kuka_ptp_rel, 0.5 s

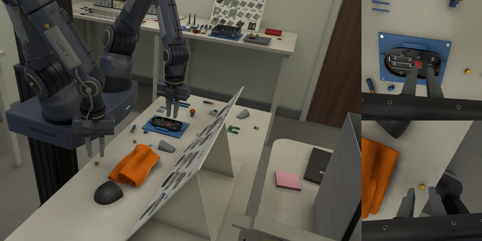R joints 17 10 3 144 -46 29 -93, 251 -265 849, 0 0 -100, -86 -51 0, 24. L joints -36 38 -12 116 -18 36 -45, 367 48 859, 0 -1 -100, 100 5 0, 15. Torso joints 489. Base. Camera 725 -910 1413, -28 83 -49, 93 36 7

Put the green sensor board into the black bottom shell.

R: PTP_REL {A1 0.02, A2 -0.07, A3 0.04, A4 -0.01, A5 0.12, A6 0.07, A7 -0.11}
L: PTP_REL {A1 5.13, A2 5.30, A3 -8.10, A4 -14.77, A5 9.26, A6 6.23, A7 17.70}
